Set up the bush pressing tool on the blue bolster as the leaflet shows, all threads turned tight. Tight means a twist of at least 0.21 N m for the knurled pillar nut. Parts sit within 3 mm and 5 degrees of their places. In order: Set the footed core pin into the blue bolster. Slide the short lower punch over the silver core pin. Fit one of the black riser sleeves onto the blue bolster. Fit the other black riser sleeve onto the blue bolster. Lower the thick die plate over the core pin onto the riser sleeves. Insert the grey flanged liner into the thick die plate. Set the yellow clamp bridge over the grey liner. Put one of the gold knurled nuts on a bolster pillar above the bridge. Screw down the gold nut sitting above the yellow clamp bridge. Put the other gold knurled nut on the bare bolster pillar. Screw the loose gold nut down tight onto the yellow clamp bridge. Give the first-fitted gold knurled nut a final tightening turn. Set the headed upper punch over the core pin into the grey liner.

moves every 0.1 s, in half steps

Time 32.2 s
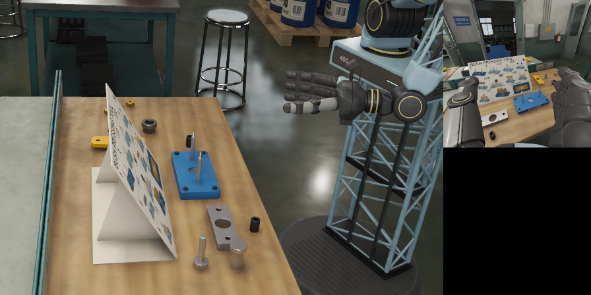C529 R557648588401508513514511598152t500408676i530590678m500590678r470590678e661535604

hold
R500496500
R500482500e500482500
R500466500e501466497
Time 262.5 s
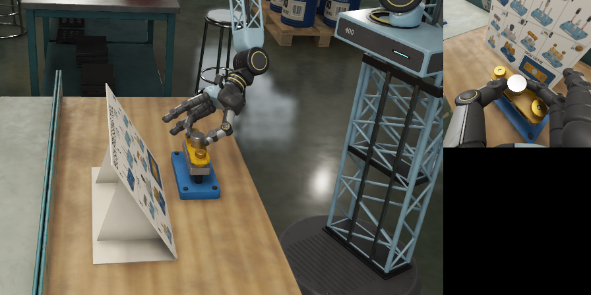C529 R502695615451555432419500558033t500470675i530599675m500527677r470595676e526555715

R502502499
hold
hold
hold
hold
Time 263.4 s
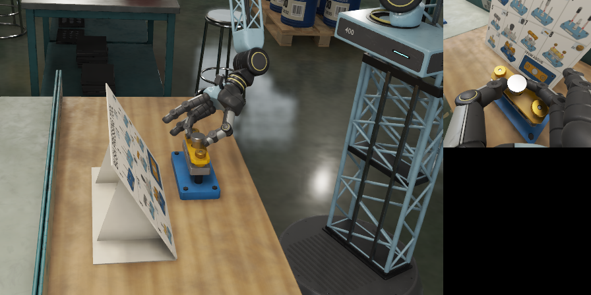C529 R502695614451555432419500558033t500470675i530599675m500527677r470595676e526555715

hold
hold
Rt500523492i500499500m500466486
R500500500498500501500t500511497m500483495
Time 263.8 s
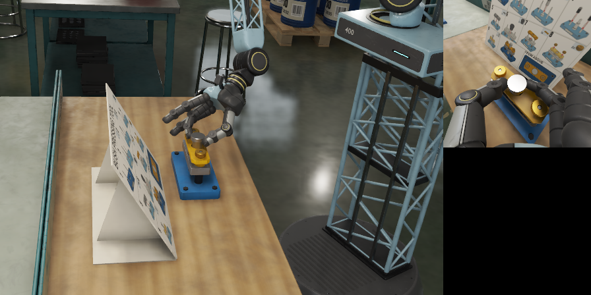C529 R502695615451555432419500558033t500470675i530598675m500527677r470595676e526555715

Rt500499500i500501500m500499500
Ri500501500m500501500
hold
Rt500499500
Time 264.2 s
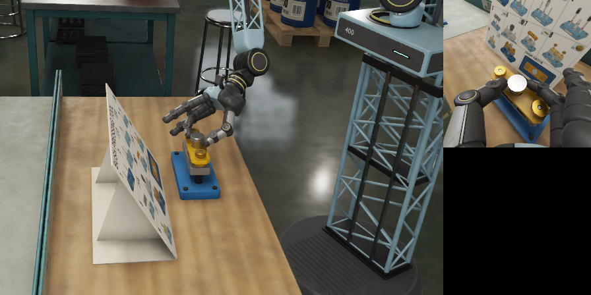C529 R502695614451554432419500558038t500468675i530599675m500529678r470595676e526556716

R500498500m500500499
R500488500t500495500i500503498m500505500r500504498
R502470499t500489500i500513492m500510500r500515492
R505446502t500489500i500519487m500511500r500520488
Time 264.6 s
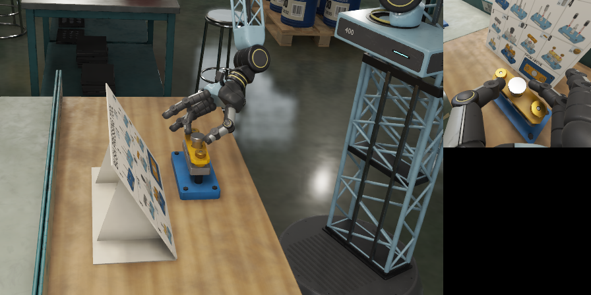C529 R502691614451554432419501558051t500462675i530606671m500536677r470604671e527554716

R511430508t500493501i500519487m500507501r500519488
R529426518i500513490r500515489
R546428525t500499500i500508494
R551440526r500506495
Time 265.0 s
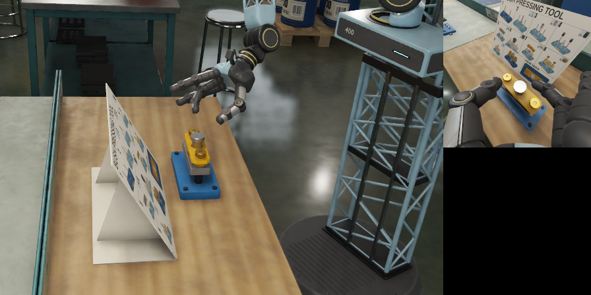C529 R509676619451554432419500559060t500457676i530623659m500541678r470622659e535538718

R546454525i500503498
R530470517
R518482511r500501499
R508492502i500501499
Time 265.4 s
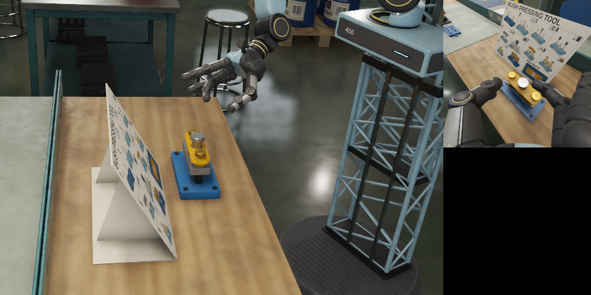C529 R515671622451554432419500559060t500457676i530623659m500541678r470624657e540530721

hold
R500500500
hold
hold
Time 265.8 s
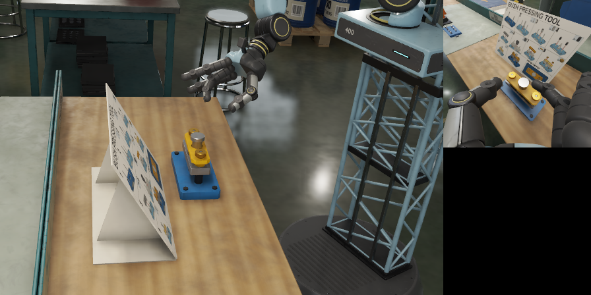C529 R515671622451554432419500559060t500457676i530623659m500541678r470624657e541530721

hold
hold
hold
hold
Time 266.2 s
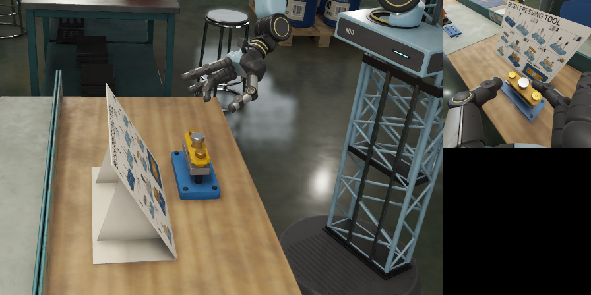C529 R515671622451554432419500558060t500457676i530623659m500541678r470624657e541530721

hold
hold
hold
hold
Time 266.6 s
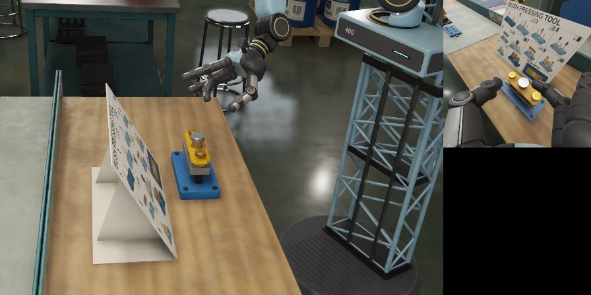C529 R515671622451554432419500558060t500457676i530623659m500541678r470624657e541530722

done
